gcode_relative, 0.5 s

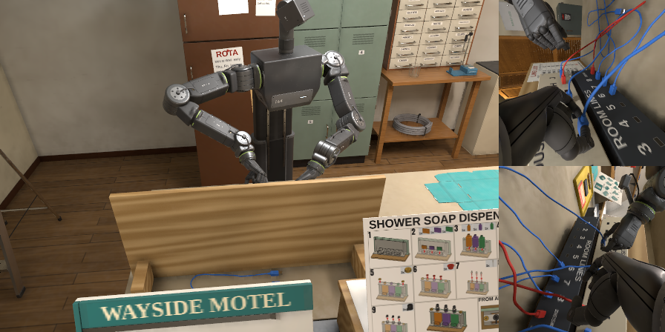R 470 -305 187, 56 -47 -68, 64 77 0, 16, tips 14 20 91, 14 59 92, 6 37 62, -8 34 56, -18 33 50. L 604 -171 195, 71 -19 -68, 26 97 -1, 5, tips 15 -26 91, 15 -49 92, 6 -38 52, -9 -36 47, -18 -35 43. Base. Camera 1524 -653 1019, -80 25 -54, 32 95 -4

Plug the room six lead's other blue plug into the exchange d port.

T2 G91 G1 X2.9 Y-1.9 Z0.9 A-0.6 B2.0 C-1.2 S0.0
T2 M100 (thumb) -0.5 5.0 3.5
T2 M100 (index) -1.5 -4.0 4.0
T2 M100 (middle) 0.0 -0.8 0.4
T2 M100 (ring) -0.1 -1.2 -1.0
